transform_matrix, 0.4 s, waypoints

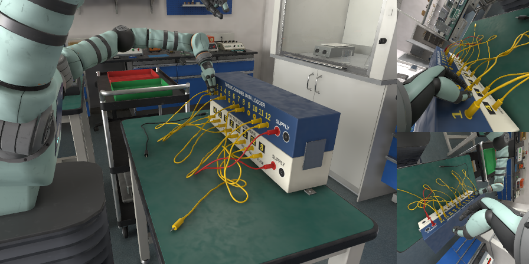R 502 -98 453, 46 -38 -80, 0 90 -43, 9, tips 13 24 104, 13 54 105, 5 37 63. L 635 278 161, 20 -6 -98, 5 100 -5, 0, tips 15 -31 105, 15 -50 106, 6 -38 52. Base. Camera 218 -733 458, 31 87 -39, 94 -34 -1
right matrix: -0.890 -0.001 0.456 0.502 -0.197 0.902 -0.384 -0.098 -0.411 -0.431 -0.803 0.453; gripper: 0.009; thumb: 0.013 0.024 0.104; index: 0.013 0.054 0.105; middle: 0.005 0.037 0.063
left matrix: -0.978 0.049 0.204 0.635 0.037 0.997 -0.062 0.278 -0.206 -0.053 -0.977 0.161; gripper: 0.000; thumb: 0.015 -0.031 0.105; index: 0.015 -0.050 0.106; middle: 0.006 -0.038 0.052
base: 0.000 0.000 0.000

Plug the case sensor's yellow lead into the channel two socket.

right matrix: -0.890 -0.001 0.455 0.504 -0.197 0.902 -0.384 -0.098 -0.410 -0.431 -0.803 0.452; index: 0.012 0.055 0.105
left matrix: -0.977 0.049 0.206 0.639 0.037 0.997 -0.061 0.278 -0.208 -0.052 -0.977 0.160; thumb: 0.014 -0.047 0.099; index: 0.016 -0.034 0.099
